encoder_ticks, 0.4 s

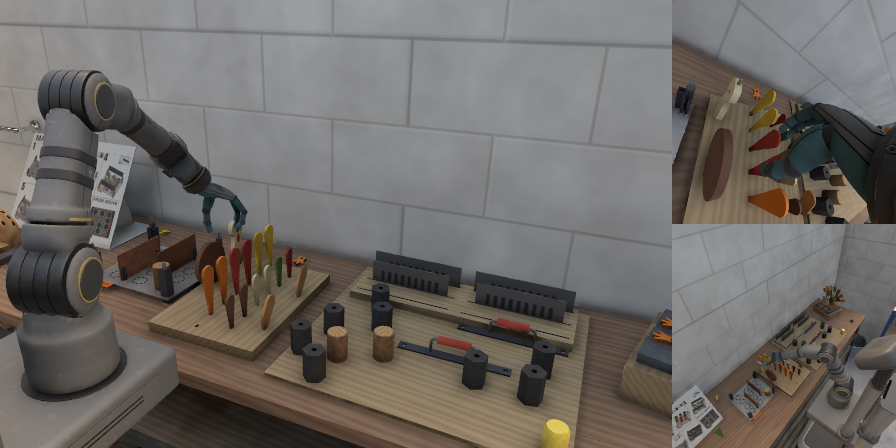R joints -18 21 -2 103 -46 42 85, 535 59 182, -1 -1 -100, 79 -61 0, 50, tips 12 8 105, 18 71 106, 3 71 105. Torso joints 585. Base. Camera -413 -654 657, 84 38 -38, 42 -91 1
1843,2290,2028,3220,1528,2531,3013,50,12,8,105,18,71,106,3,71,105,585,0,0,2048

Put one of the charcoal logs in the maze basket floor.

1948,2301,1948,3211,1561,2522,3009,51,12,8,105,18,71,106,4,70,105,585,0,0,2048
